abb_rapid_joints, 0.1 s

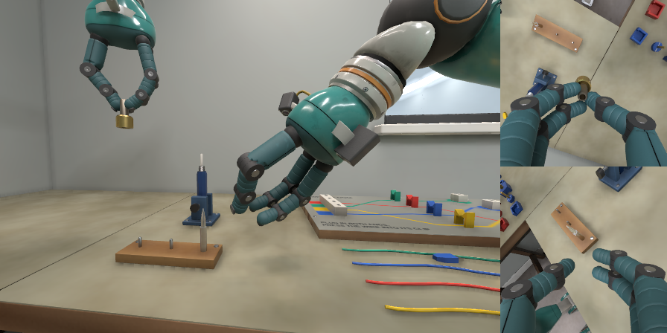R joints 87 55 -49 130 -100 64 -46, 403 32 63, 11 66 -74, 75 -54 -37, 19, tips 0 -19 146, 12 18 146, -12 17 146. L joints 141 81 -89 104 -62 99 167, 459 239 204, -1 1 -100, -40 92 1, 0, tips 0 10 145, 12 -11 146, -12 -3 145. Torso joints 394. Base. Camera 188 11 121, 99 12 -6, 12 -99 0
T_ROB_R: MoveAbsJ [86.7,55.4,-49.1,129.8,-100.4,63.8,-46.0], vmax, fine, tool0;
T_ROB_R: g_MoveTo 19.5;
T_ROB_R: Set_thumb [0.0,-18.9,145.6];
T_ROB_R: Set_index [11.5,18.2,146.4];
T_ROB_R: Set_middle [-11.5,17.2,146.1];
T_ROB_L: MoveAbsJ [140.6,81.0,-89.1,104.2,-61.8,98.8,166.8], vmax, fine, tool0;
T_ROB_L: g_MoveTo 0.0;
T_ROB_L: Set_thumb [0.0,9.7,145.1];
T_ROB_L: Set_index [11.5,-11.1,146.2];
T_ROB_L: Set_middle [-11.5,-3.3,145.0];
Set_torso [394.3];
Set_base [0.0,0.0,0.0];

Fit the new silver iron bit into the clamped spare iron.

T_ROB_R: MoveAbsJ [87.2,51.5,-50.8,127.4,-102.2,63.0,-48.3], vmax, fine, tool0;
T_ROB_R: g_MoveTo 19.8;
T_ROB_R: Set_thumb [0.0,-19.0,145.6];
T_ROB_R: Set_index [11.5,18.3,146.3];
T_ROB_R: Set_middle [-11.5,17.4,146.2];
T_ROB_L: Set_thumb [0.0,5.9,143.4];
T_ROB_L: Set_index [11.5,-4.4,143.4];
T_ROB_L: Set_middle [-11.5,-3.2,145.0];
Set_base [0.1,-0.2,0.0];
